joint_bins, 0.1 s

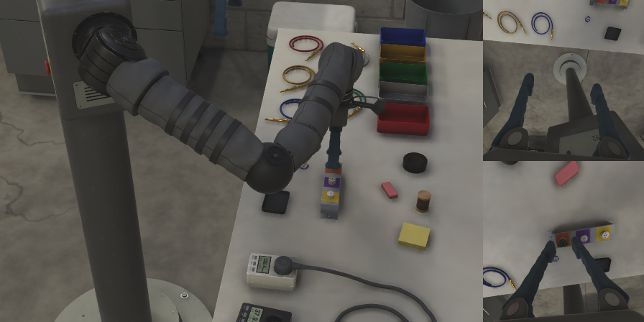R joints 56 44 -58 101 113 -128 -61, 520 -260 70, -2 -4 -100, -43 -90 4, 35. L joints 116 17 -85 114 -98 111 -148, 340 -17 346, 0 0 -100, -51 -86 0, 124. Camera -94 -1564 1250, 22 74 -64, 95 -30 -1

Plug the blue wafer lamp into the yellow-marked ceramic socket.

129 128 127 128 130 127 129 73 128 128 128 128 128 128 128 255
